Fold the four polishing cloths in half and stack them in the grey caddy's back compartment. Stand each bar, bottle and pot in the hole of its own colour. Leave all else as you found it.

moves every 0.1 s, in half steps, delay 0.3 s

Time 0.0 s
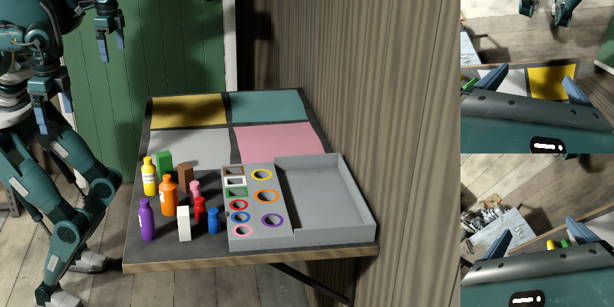C530 R386647548500600500523500597110e311590541 L403639648500600500523500597110e417593721

hold
L501502502500496500500
L502504508500492500494
L504506515500484500500
L507510525500474500494
L506512531500468500500
L507514535500464500495
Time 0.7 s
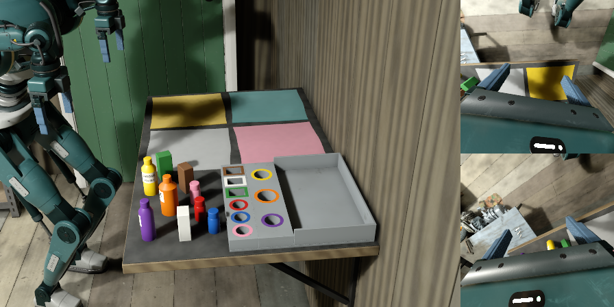C530 R386647548500600500523500597110e311590541 L403640649500600501519499598104e417593722

L507514535500462500500
L509514535500462500495
L509514535500464500500
L510514537500464500495
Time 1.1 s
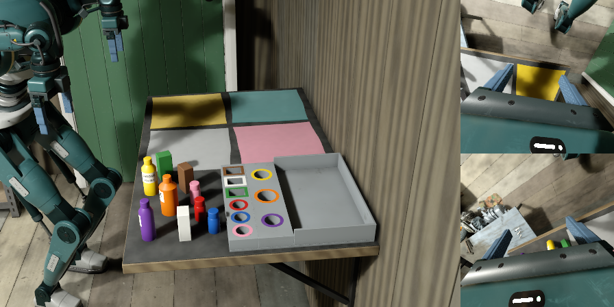C530 R386647548500600500523500597110e311590541 L404642656500600500495500600093e417594728

L508516537500462500500
L507514535500462500494
L509514535500462500500e491498537
L509514535500462500495
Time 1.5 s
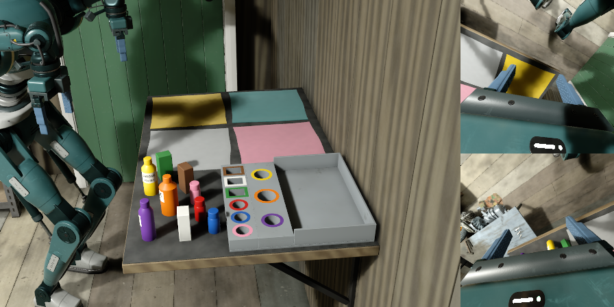C530 R386647548500600500523500597110e311590541 L406645664500600500468500595083e416595736

L507514535500464500500
L507514535500464500495
L509514535500464500500
L510514537500462500495
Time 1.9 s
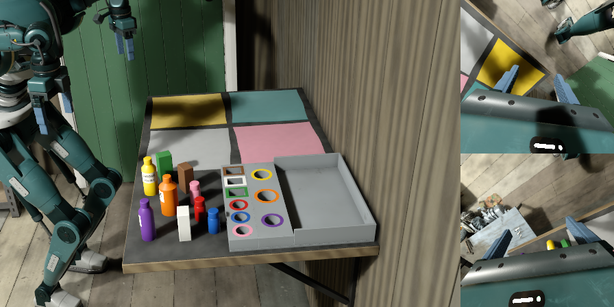C530 R386647548500600500523500597110e311590541 L407648671500600500443500582072e415595745

L508516537500462500500
L508516537500462500494
L507514535500464500500
L509514535500462500496
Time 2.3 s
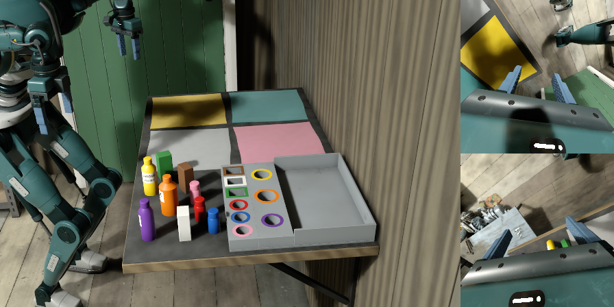C530 R386647548500600500523500597110e311590541 L409651679500600500423500563062e413597753

L509514533500464500500e483502531
L509514533500466500500
L505510528500472500500
L503506520501482502500
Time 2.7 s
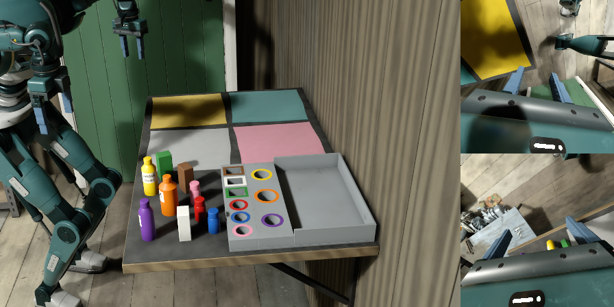C530 R386647548500600500523500597110e311590541 L411655686500600500408500540052e410599760

L503504510500490500500
L503502503502496499497
L500500500502500499497
L500500500500500500500
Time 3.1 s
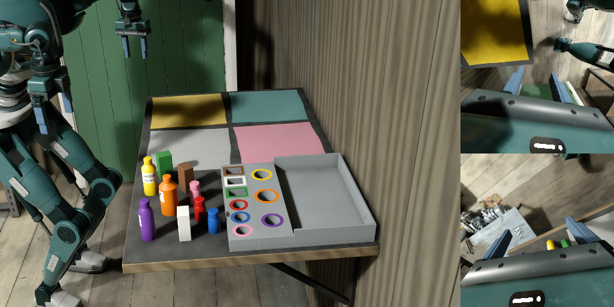C530 R386647548500600500523500597110e311591541 L412656691500600500403500523052e407600766

hold
hold
hold
hold
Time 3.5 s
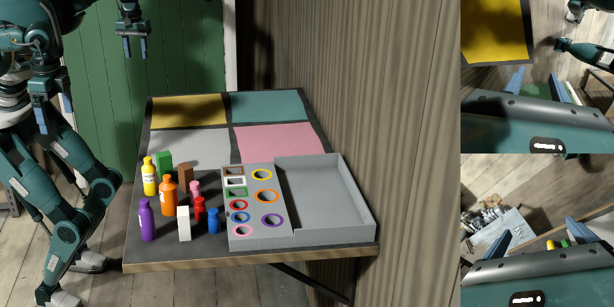C530 R386647548500600500523500597110e311591541 L412657691500600500402500522049e406600766

hold
R498504499502500499500
R495506497504502499500
R493510498507502496500e486518495
R491512498509502496500e482522494
R490518501511502495500e481532492
R492522502513500495500e481540491
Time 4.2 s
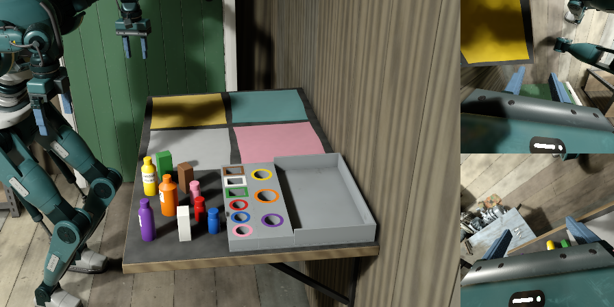C530 R385648548500600501523498597110e310592541 L412657691500600500402500522049e406600766

R494526508515498494500e483548490
R498530515517498493500e489552490
R502534524519496493500e489562490
R511534532520492491500e500564492
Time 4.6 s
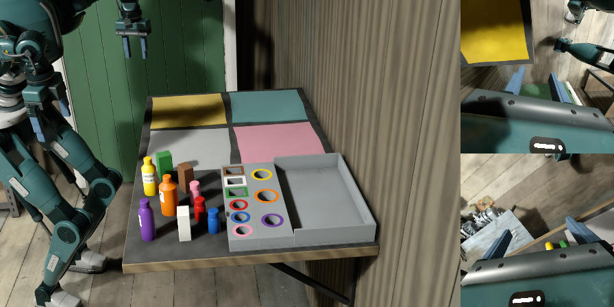C530 R383651548504599510524490597110e306599539 L412657691500600500402500522049e406600766

R518534543522488490500e506570490
R524534554522484490500e516576492
R532530566522480490500e530572494
R539524579522476488500e539570498
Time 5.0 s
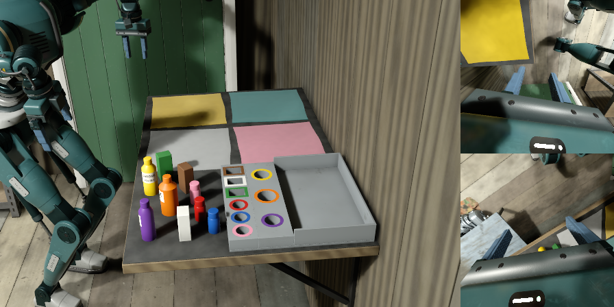C530 R384658553509597524520475595110e304611537 L412657691500600500402500522049e406600766

R544516588519472487500e556564502
R545510600517468487500e567558505
R546500606513464486500e577550509
R544494612510460485500e588538514
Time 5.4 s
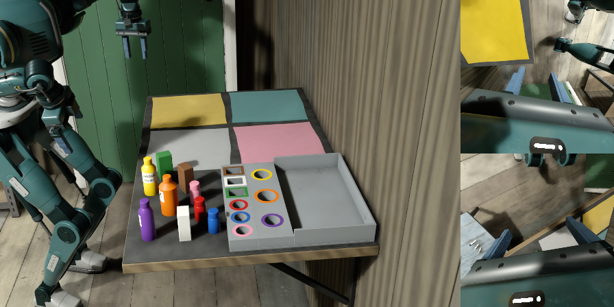C530 R390665566512591540504459591110e310626536 L412657691500600500402500522049e406600766

R539486618507456486500e593526517
R533480619502454485500e601508521
R526478615498454486500e602492525
R517476611494452485500e601484531
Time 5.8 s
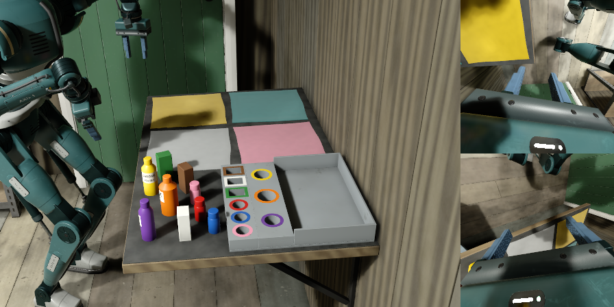C530 R400665589507585552476451584110e326638538 L412657691500600500402500522049e406600766

R509476605490452484500e598470536
R500478595484454486500e593458540
R496482586482458486500e583448540
R492488572480460487500e573444543
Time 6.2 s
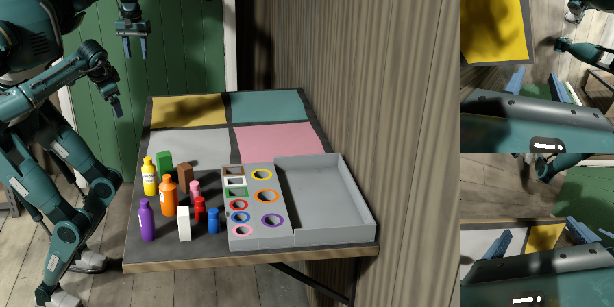C530 R405661614498585552444456570110e348637544 L412657691500600500402500522049e406600766

R489490561476462486500e565438543
R488494549476466486500e555438543
R488496540476470488500e547440546
R489500530477474490500e538442544
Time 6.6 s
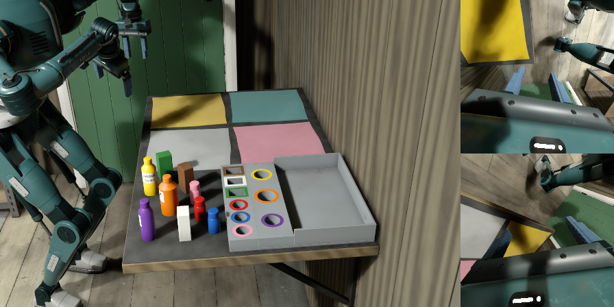C530 R405657633492592538420471552110e366627553 L412657691500600500402500522049e406600766

R491502521477476492500e529442538
R493502514477480492500e525450539
R496500509481484492500e517456533
R497502505484488494500e510462524
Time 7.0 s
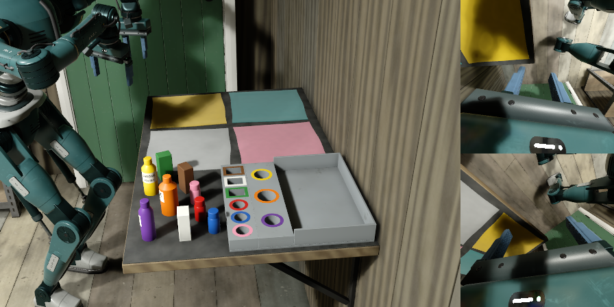C530 R402656642494598519408487536110e376614562 L412657691500600500402500522049e407600766

R499502502488490495500
R499502502491494496500
hold
Re501494504
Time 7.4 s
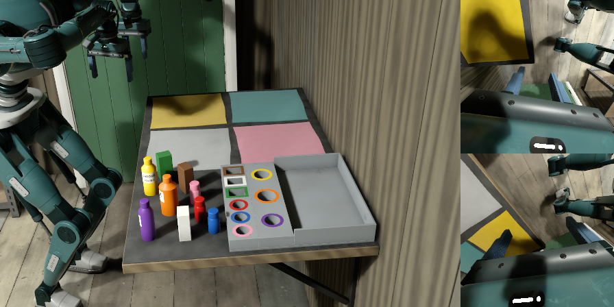C530 R401657644498600504403497525110e380604569 L412657691500600500402500522049e406600766

R500500500500498500500
hold
R500500500500500500500
B501500501
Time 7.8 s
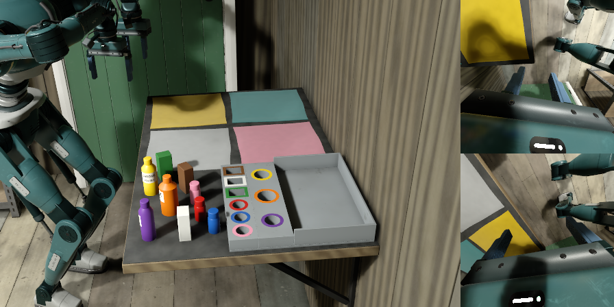C530 R401657644500600500403500523110e381602571 L412657691500600500402500522049e406600766

B508497506
R500500500 B519494514
B533490523
B544486532
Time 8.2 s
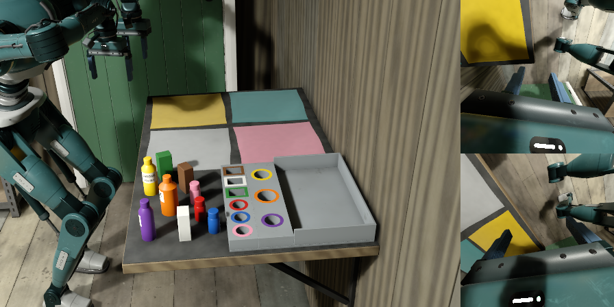C530 R401657644500600500402500522110e381602571 L412657692500600500402500522049e406600766

B553483538
B559482543
B562482544
B560483543
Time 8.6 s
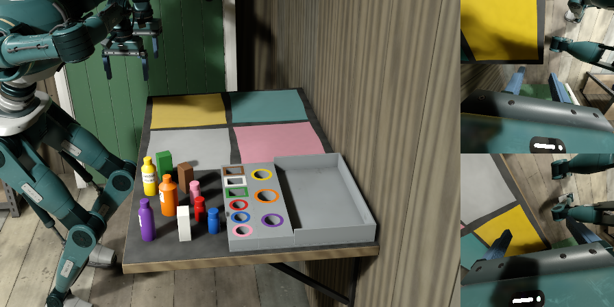C530 R416657643500600500401500515110e398602569 L423657691500600500401500514049e411600765

B555484540
B548486535
B537488528
B525492519
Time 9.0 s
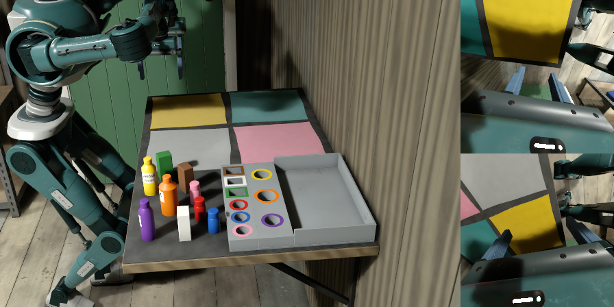C530 R443657643500600500400500502110e434602568 L444657691500600500400500502049e422600764

B512496509
hold
hold
hold
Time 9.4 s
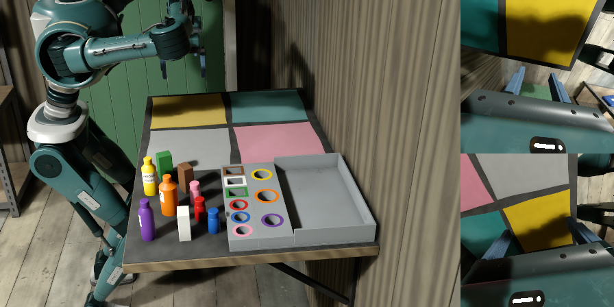C530 R458657645500600500400500495110e458602569 L456657693500600500400500494049e429600764

hold
hold
hold
R500506500500500500497 L500506500
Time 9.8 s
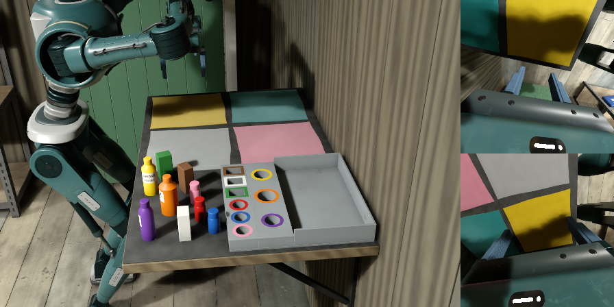C530 R458657645500600500400500495110e459602569 L455657693500600500400500494049e430600764

R500514500500500500487 L498514501
R500526500500498500500 L496526499500498500500
R500536500500498500486 L496536499
R501546502500498500500 L496548499500498500500
R501554502500498500482 L496556499
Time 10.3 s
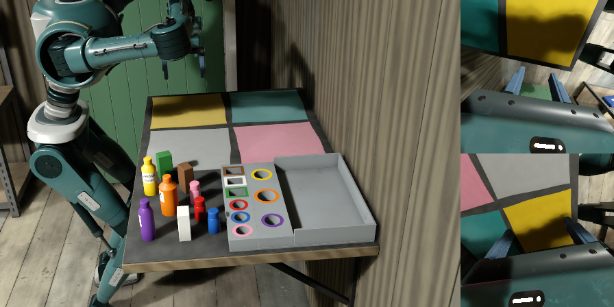C530 R458658645500600500400500495098e459603569 L455658693500600500400500494049e430601764

R500558500500496500500 L496558499500498500500
R500560500500496500482 L494560500500496500500
R500558500 L494560500
R502556501500498500490 L494560500500498500500e509520494
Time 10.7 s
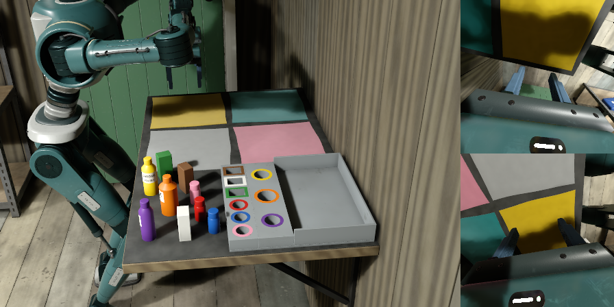C530 R458667645500600500400500493076e460608570 L454667693500600500400500493049e431605764

R502554501e503522503 L496556499
R500552500 L496552499500498500500
R500548500502500499500 L498548501
R500544500 L500544500
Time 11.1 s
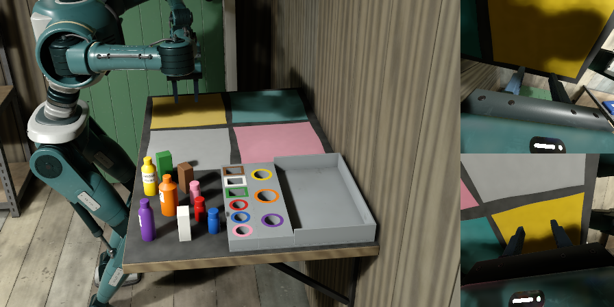C530 R458680645500600499400500490051e461615570 L453680693500600500400500491049e433610763

R500536500 L500536500
R500530500 L498530501
R500522500 L500522500
R500512500 L502514499
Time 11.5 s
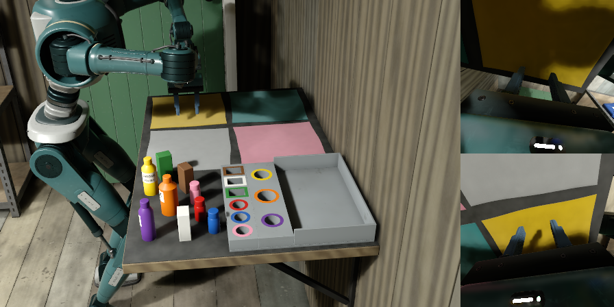C530 R458690645500600500400500490051e461620571 L452690693500600500401499490049e434615762

R500504500
hold
R500500500
hold
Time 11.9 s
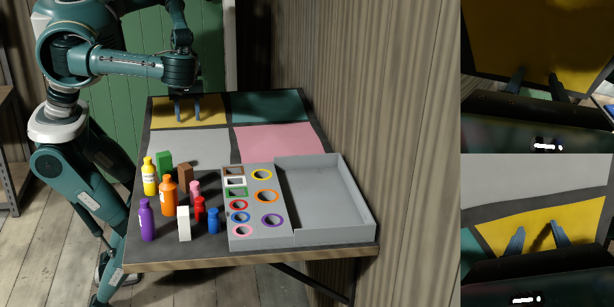C530 R458695645500600500400500490051e461623571 L452695693500600500401500490049e435618762

hold
R500502500 L500502500
R500506500 L500504500
R500506500 L500506500
R500506500 L500506500
R500506500 L500506500
R500506500 L500506500
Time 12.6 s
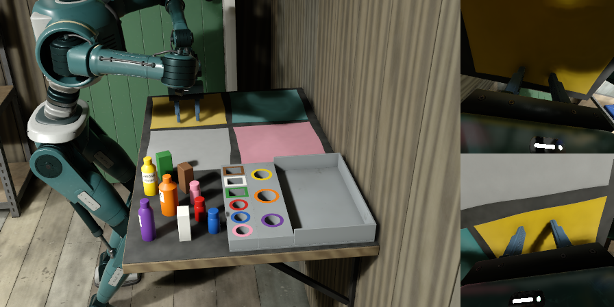C530 R458696645500600500400500490051e461623572 L452696693500600500401500490049e435618762

R500506500500500500497 L500508500
R500508500
L500506500
R500508500500500500504 L500506500500500500496
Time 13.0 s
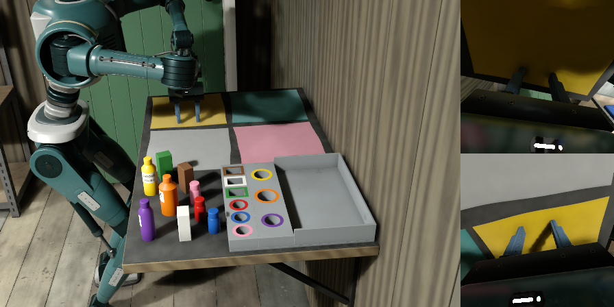C530 R458697645500600500400500490051e461624572 L452697693500600500401500490049e435618762

R500506500
L500504500
R500506500500500500490
R500506500500500500495 L501504502500500500496
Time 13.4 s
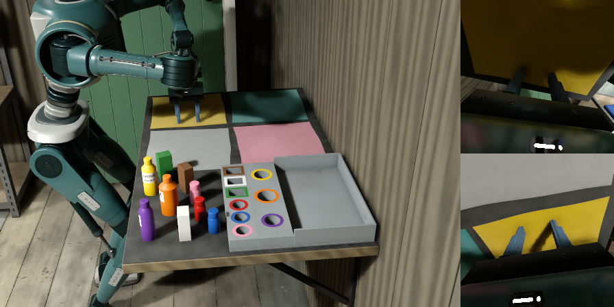C530 R458697645500600500400500490048e461624572 L452697693499600500401499490045e435618762

R500504500500500500505
hold
R500506500 L501506502
R500506500501500502495 L501506502499500498495
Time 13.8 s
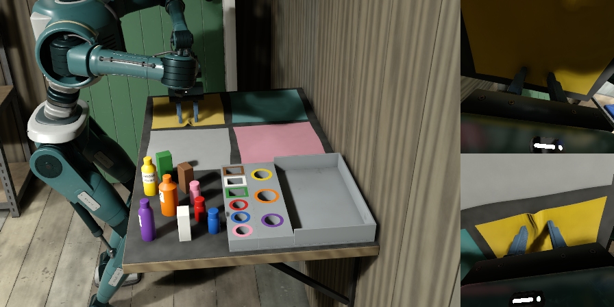C530 R459697645501600500400501490042e461624572 L452697693499600500401499490042e435618762

hold
L502504501
R498506499
R498506499500498500496 L502506501500500500496
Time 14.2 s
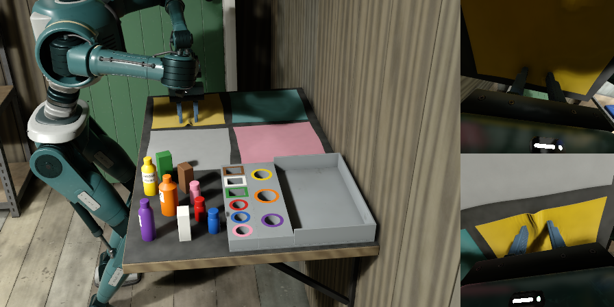C530 R459697645500600500400500490038e461624572 L452697693500600500400500490037e435618762

hold
R500506500498500501495 L502504501500500500495
hold
R500506500500500500496 L502506501500500500496
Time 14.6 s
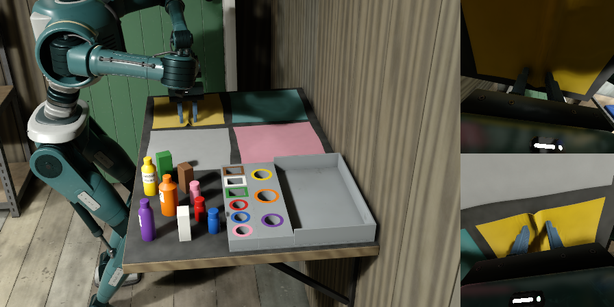C530 R458697645500600500401501490034e461624572 L452697693500600500401500490034e435619762

hold
R499506498501500502495 L500504500502500499495
hold
R499508498500500500495 L502506501499500498495
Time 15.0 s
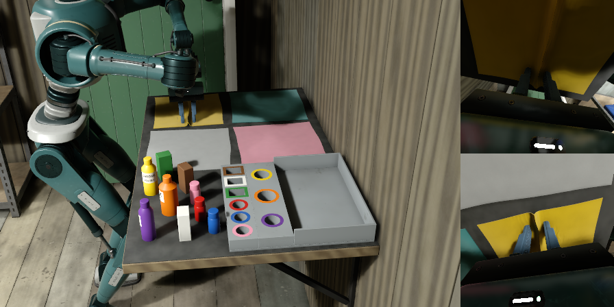C530 R458697645501600500401501490026e462624572 L452697693499600500400499490026e435619762

hold
R499506498500500500496 L502506501500500500496
L502504501
R502506499500500500495 L502506501500500500495
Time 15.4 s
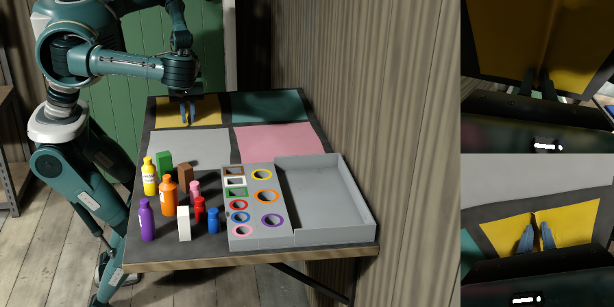C530 R458697645501600500401501490017e461624572 L452697693500600500400500490017e435618762

hold
R500508500500500500497 L501504502500500500497
hold
R502506499 L502506499500500500495
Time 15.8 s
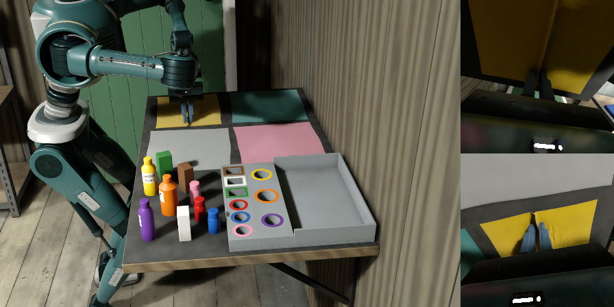C530 R458697645501600500401501490009e461624572 L452697693500600500400500490009e435619762

hold
hold
hold
hold
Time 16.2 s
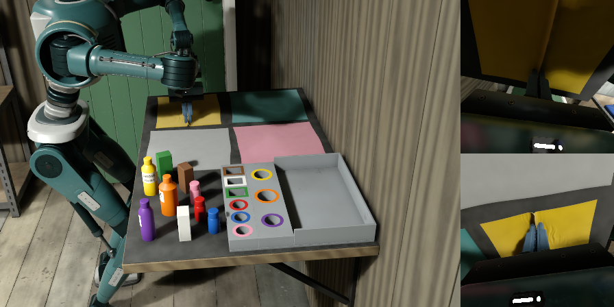C530 R458697645500600500401500490003e461624572 L452697693500600500401500490002e435619762

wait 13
L502504501
hold
hold
L502506499
hold
hold
hold
hold
hold
hold
hold
hold
hold
L502504501
hold
hold
L502506499
hold
hold
R502508499
hold
R502506499
hold
hold
hold
hold
L502504501
hold
L502506499
hold
hold
hold
hold
hold
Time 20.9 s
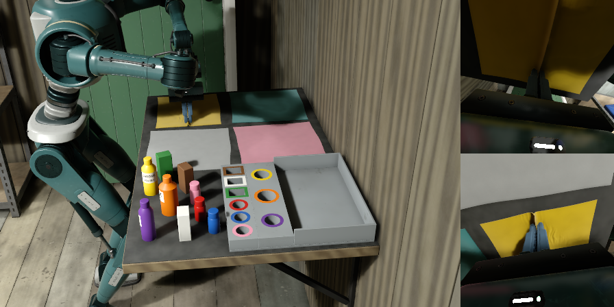C530 R458697645500600500401500490003e461624572 L452697693500600500400500490002e435619762

hold
hold
hold
L502504501
hold
hold
L502506499
hold
hold
R502508499
hold
R502506499
hold
hold
L502504501
hold
hold
L502506499
hold
hold
hold
hold
L502504501
hold
hold
L502506499
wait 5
L502504501
hold
hold
L502506499
hold
hold
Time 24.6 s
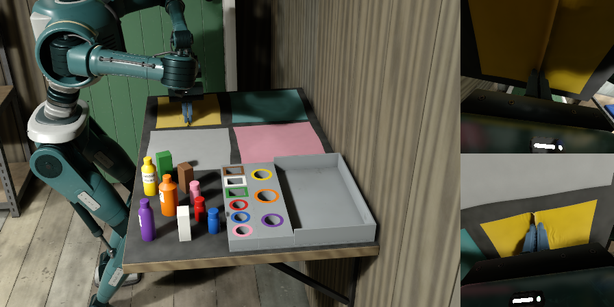C530 R458697645500600500401500490003e461624572 L452697693500600500400500490002e435619762

R502508499
hold
R502506499
hold
hold
L502504501
hold
hold
L502506499
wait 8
R502504499 L502502501
R502502499 L502500501
R502496499 L502494501
R501488498 L502488501
R499478498501500502495 L500478500499498498500
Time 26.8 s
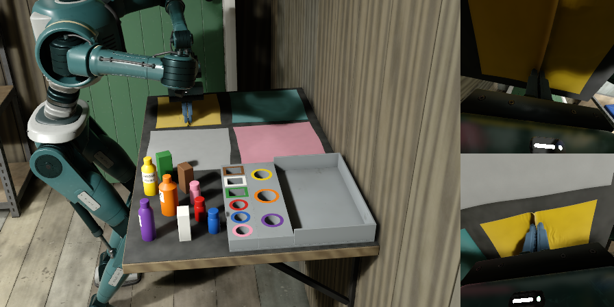C530 R458697645500600500401500490003e461624572 L452697693500600500400500490002e435619762

R499470498 L498470501
R500464500 L498464501
R500460500 L500460500
R499454498 L500454500
